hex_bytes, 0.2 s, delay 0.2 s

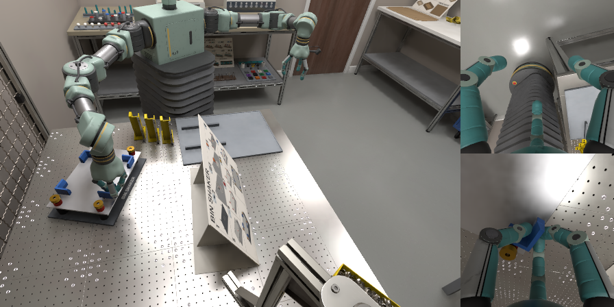R -340 684 521, -7 100 -1, 99 7 -11, 7, tips 0 -17 146, 6 6 143, -6 6 143. L 370 588 1247, 1 100 0, 50 0 -86, 94, tips 0 55 146, 47 -27 147, -47 -27 147. Base. Camera 767, 4 69 72, 100 -6 0

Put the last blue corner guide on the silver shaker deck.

7F7801822800800800FFF80080080080080080080080080080080080080080080057F800800800800800800800800800800800800
